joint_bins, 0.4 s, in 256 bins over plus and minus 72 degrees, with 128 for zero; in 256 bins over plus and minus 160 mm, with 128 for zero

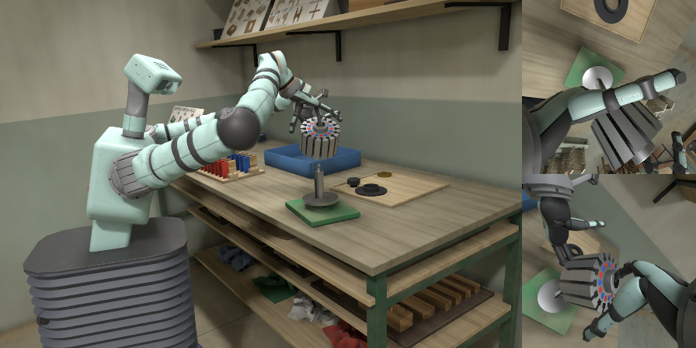R joints 116 67 -59 97 117 -114 95, 592 -179 1096, 1 0 -100, 100 -4 1, 81, tips 10 -14 102, 14 70 107, 4 128 85. L joints 112 25 -53 44 145 -96 157, 636 -118 1066, -12 -99 -10, -1 -10 99, 61, tips 96 8 50, 17 -66 105, 4 -67 108. Torso joints 131. Base. Camera 195 -1247 1286, 22 94 -27, 97 -24 -8

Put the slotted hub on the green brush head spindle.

128 128 128 128 128 128 128 255 128 128 128 128 128 128 128 128 128 128 128 128 129 128 128 128 146 128 128 128 128 128 128 128 128 128 128 128 128 128
